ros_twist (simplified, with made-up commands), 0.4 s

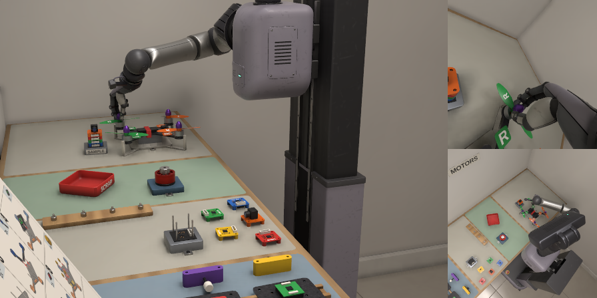R 356 -411 72, 0 0 -100, 37 -93 0, 8, tips 13 30 103, 21 50 105, 5 51 105, -9 34 53. Base. Camera 571 1314 523, -28 -91 -31, -95 30 -1

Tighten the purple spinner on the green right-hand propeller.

twist: {linear: {x: 0.006, y: -0.004, z: 0.001}, angular: {x: -0.01, y: 0.01, z: -1.68}}
gripper: {position: 0.000}
thumb: {thumb_x: 0.000, thumb_y: -0.002, thumb_z: 0.002}
index: {index_x: -0.002, index_y: -0.003, index_z: 0.001}
middle: {middle_x: -0.001, middle_y: -0.007, middle_z: -0.003}
ring: {ring_x: 0.000, ring_y: 0.000, ring_z: -0.006}
cmd_vel: {linear: {x: 0.000, y: 0.000}, angular: {z: 0.000}}
